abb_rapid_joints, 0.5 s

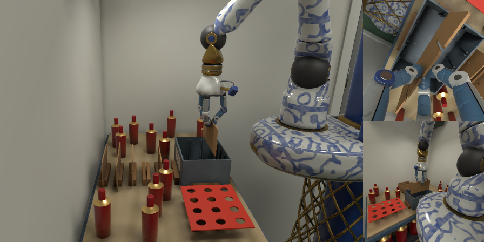R joints -51 15 -57 135 21 40 -22, 361 -5 193, -3 1 -100, 100 0 -3, 0, tips 0 -9 146, 6 4 146, -6 4 146. Torso joints 578. Base. Camera 583 880 485, -14 -94 -31, -99 14 4
MoveAbsJ [-51.2,15.5,-57.2,135.2,21.0,39.7,-21.8], vmax, fine, tool0;
g_MoveTo 0.0;
Set_thumb [0.0,-9.1,146.1];
Set_index [5.5,4.4,145.7];
Set_middle [-5.6,4.2,145.9];
Set_torso [578.3];
Set_base [0.0,0.0,0.0];

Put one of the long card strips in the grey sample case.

MoveAbsJ [-48.8,17.1,-55.2,135.6,23.3,38.4,-24.6], vmax, fine, tool0;
g_MoveTo 7.3;
Set_thumb [0.0,6.2,137.6];
Set_index [-12.5,-6.8,132.4];
Set_middle [12.5,-7.8,132.5];
